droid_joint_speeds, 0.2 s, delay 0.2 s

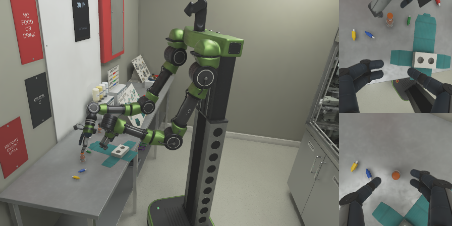R joints -10 25 74 40 -78 86, 681 -53 953, 34 4 -94, 8 -100 -1, 62, tips 0 -40 145, 12 40 147, -12 39 147. L joints -9 13 99 52 -110 75, 535 34 1008, 22 -27 -94, -61 -79 9, 45, tips 0 32 129, 12 -30 131, -12 -30 131. Torso joints 735. Base. Camera 578 1271 1780, -28 -87 -41, -96 28 7

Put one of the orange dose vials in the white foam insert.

[0.00, 0.03, -0.31, 0.06, 0.22, -0.19, 0.58, 0.000, 0.009, -0.002, 0.000, -0.011, -0.002, 0.000, -0.008, -0.002, 0.00, 0.00, 0.00, 0.00, 0.00, 0.00, 0.64, 0.000, 0.000, 0.000, 0.000, 0.000, 0.000, 0.000, 0.000, 0.000, 0.000, 0.000, 0.000, 0.00]
